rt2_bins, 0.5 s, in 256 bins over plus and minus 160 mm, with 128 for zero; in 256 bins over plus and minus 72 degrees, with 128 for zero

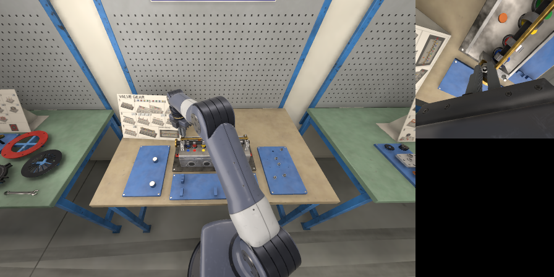R 592 295 183, -1 0 -100, -59 -81 1, 12. Base. Head 0 48. Camera 20 155 778, 67 0 -74, 0 -100 0

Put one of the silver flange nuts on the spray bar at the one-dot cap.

0 128 128 127 128 128 128 255 128 128 128 128 128
